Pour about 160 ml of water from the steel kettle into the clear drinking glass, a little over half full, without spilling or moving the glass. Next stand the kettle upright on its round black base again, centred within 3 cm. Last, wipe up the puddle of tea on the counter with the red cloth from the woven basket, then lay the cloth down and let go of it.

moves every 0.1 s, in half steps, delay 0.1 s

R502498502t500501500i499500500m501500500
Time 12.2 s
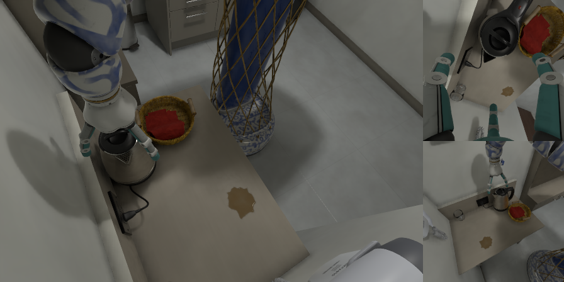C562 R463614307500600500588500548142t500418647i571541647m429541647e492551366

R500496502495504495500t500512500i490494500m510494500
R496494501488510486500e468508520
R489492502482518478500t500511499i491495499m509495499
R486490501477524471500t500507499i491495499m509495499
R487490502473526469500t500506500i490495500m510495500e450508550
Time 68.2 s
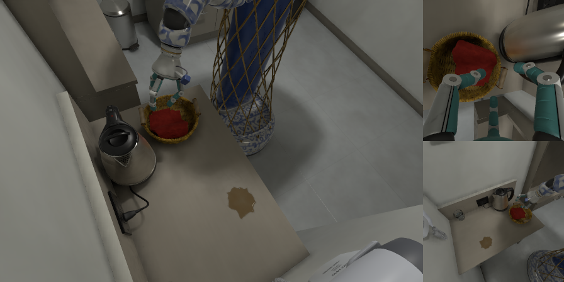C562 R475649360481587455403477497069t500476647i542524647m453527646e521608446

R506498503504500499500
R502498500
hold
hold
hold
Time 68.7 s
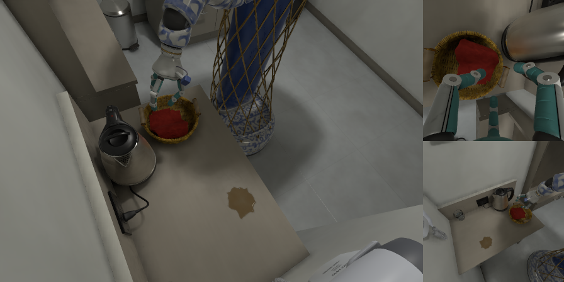C562 R475649360481589458403478496069t500476647i542524647m453527646e520607444

hold
hold
R504502499
hold
hold
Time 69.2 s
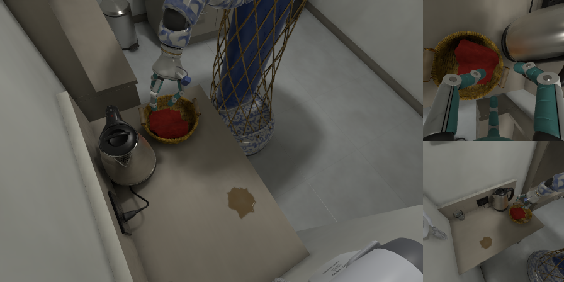C562 R475649360481589458403478496069t500476647i542524647m453527646e520608444

hold
R500508498t500494500i493496500m509495500
R500520498t500481500i495497500m510494500
R499540496
R499558496502500500500t500488500
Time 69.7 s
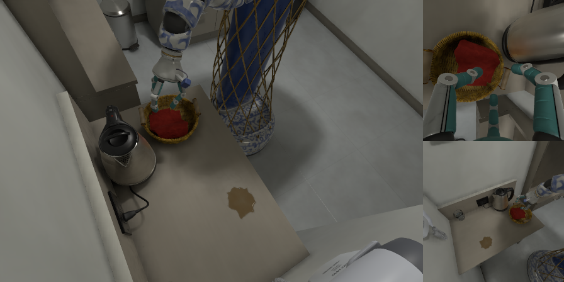C562 R475652359481589458403478496067t500465647i538522647m460523646e520608444

R499572496
R499576494
R499572494
R499566494
R499554496
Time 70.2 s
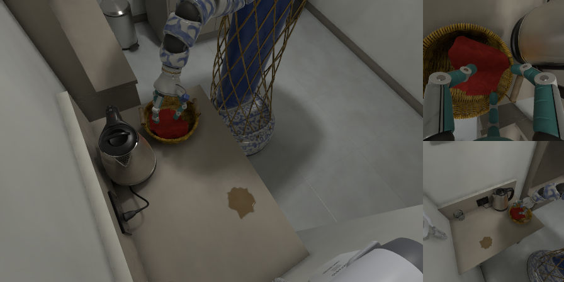C562 R475667358482589459403478496070t500457647i537522647m463522646e521613444

R498540498
R500530498e496508499
R500528498
R500526498
R500522498
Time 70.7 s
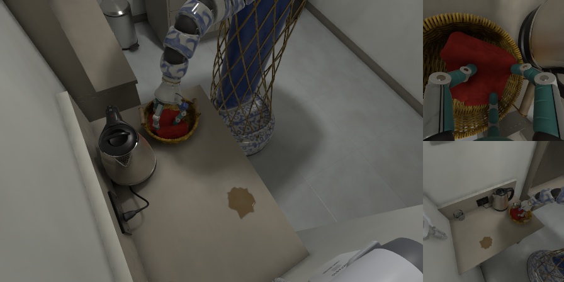C562 R474675357481589459403478496070t500457647i537522647m463522646e522616444

R502514500
hold
Rt500499500
Rm499499501
Rt500498500m498499501
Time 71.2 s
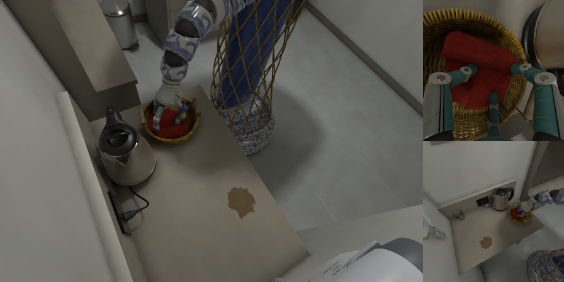C562 R474677357482589459403478496069t500458646i537522647m464522646e522616443

hold
Rt500504500i496497500m503496500
hold
R502506500t500504500i496497500m503496500
R504504503t500504501i495497500m503497501
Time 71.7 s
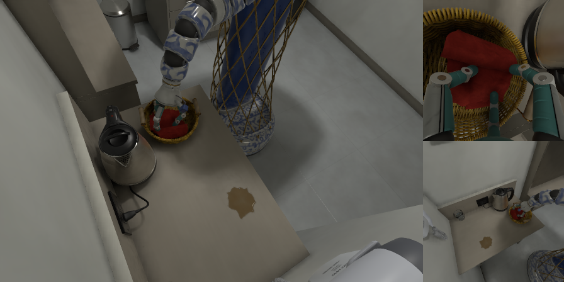C562 R474677357481589459403478496063t500461646i535520647m467521646e522616443

R504504503t500504501i495497500m503497501
R503504505t500504501i495497500m503497501
Rt500505500i495497500m503496500
R503506505t500505500i495497500m504496500
Rt500505500i495497500m504496500
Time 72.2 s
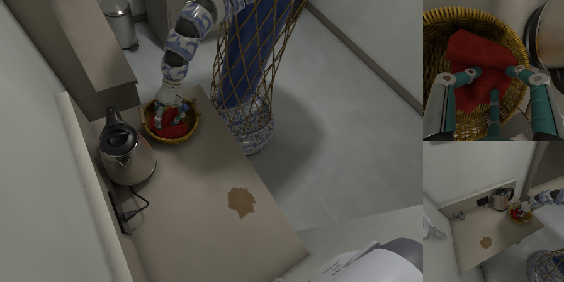C562 R475678358482589459403478496050t500467647i528516647m472518647e522617444

R504506503t500505500i495497500m503496500
R502504502t500504500i495497499m503496500
R502504502t500504500i495497499m503496500
R503504505t500503501i495497500
Rt500503501i496498500m502497501
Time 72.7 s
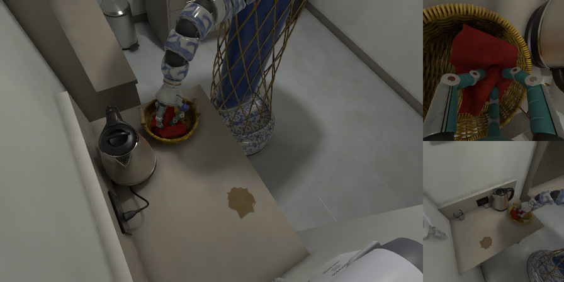C562 R475678359482589459403478496034t500475646i522512646m479514646e522617445

R503504505t500503501i496498500m502497501
Rt500504501i495498500m502497501
R504504503t500504500i495497500m503496500
R504504503t500504500i495497500m503496500
R504504503t500504500i495497499m503496500
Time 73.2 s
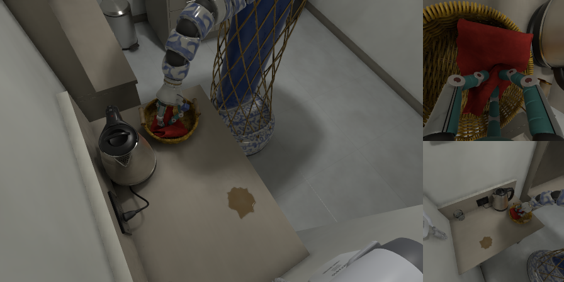C562 R475679359481589459403478496021t500483646i516510647m484511646e523617445

R503504505t500503501i495497500m502497501
Rt500503501i495497500m502497501
R503504505t500503501i495497500m502497501
Rt500504500i494496499m503496500
R503506505t500504501i493496499m503496500
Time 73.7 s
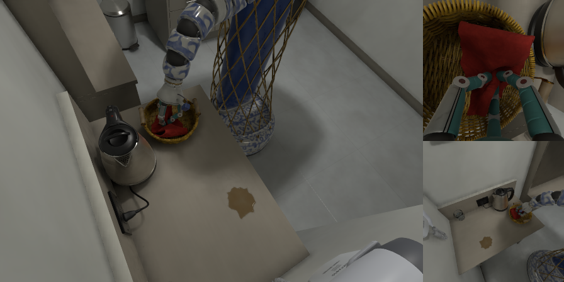C562 R475679360481589459403478496009t500489646i512507648m489508646e523617446

Rt500504500m503496500
Rt500499500i497498498m503496500
Rt500501499i495496497m500497499
Rt500510495i483490490m511490492
Rt500519490i472484481m521485484
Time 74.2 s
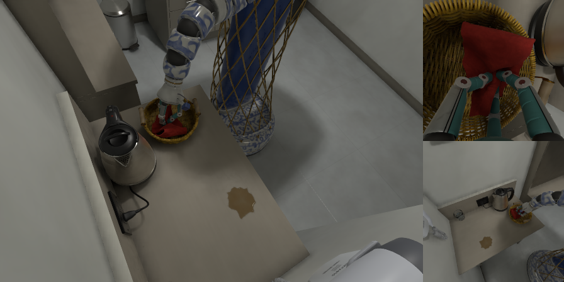C562 R476679360481589459403478496007t500490646i511506649m491508647e524617446

Rt500525485i466480472m529481476
Rm528481476
hold
Rt500523485
hold
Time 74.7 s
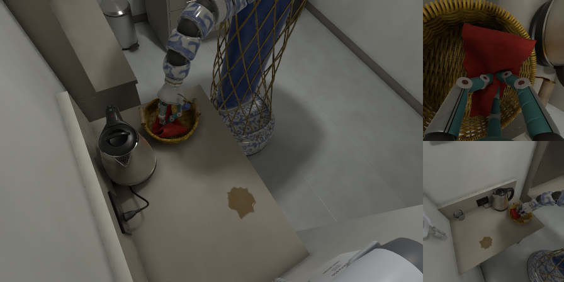C562 R476679361481589459403478496004t500493646i509507648m492508646e524617447

R502502500
R502494500
R504484501
R504462501
R506440499
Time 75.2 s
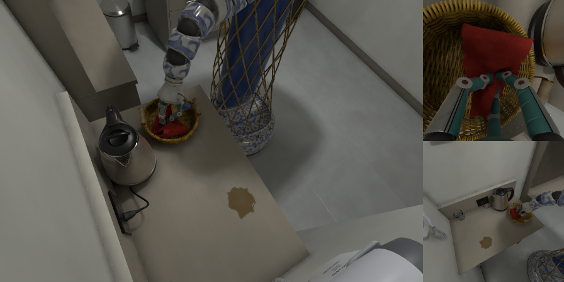C562 R476678360481589459403478496004t500492646i509506648m492508646e524617447

R508418500
R508408501
R507406497
R506418499e485472491
R505434497
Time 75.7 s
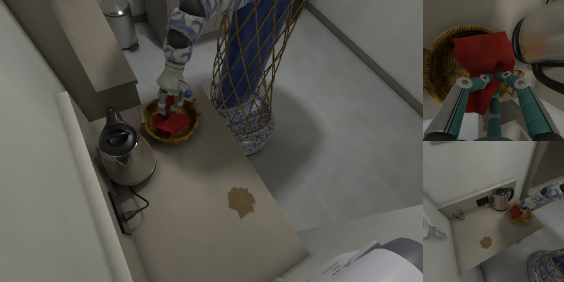C562 R477661360481589459403477496004t500492646i509506648m492508646e523612446

R504456501
R502476500
R502488500
hold
hold
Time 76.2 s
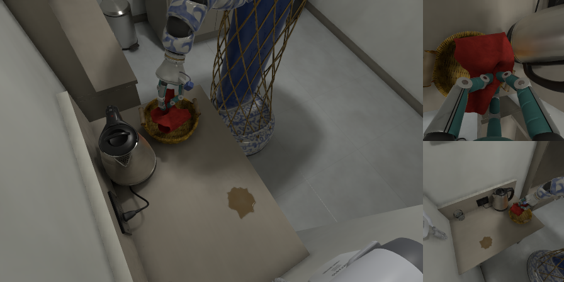C562 R477654360481589459403478496004t500492646i509506648m492508646e522609445

hold
R512496492500498500500
R522494480500496500500
R543492457500492502500
R563488437500490502500
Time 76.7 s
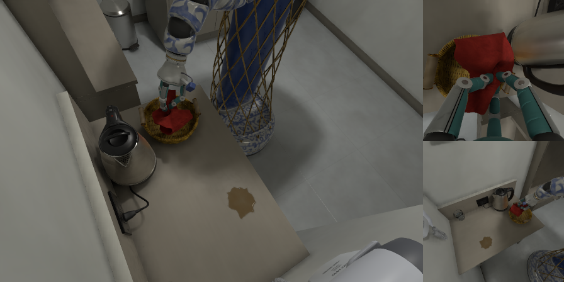C562 R479653358482589458403478495004t500492646i509506648m492508646e522609444

R581488418498488502500
R593492406498486502500e512502437
R599502399496484499500e513506433
R599512397496484499500e513508429
R596524400496484499500e517514430
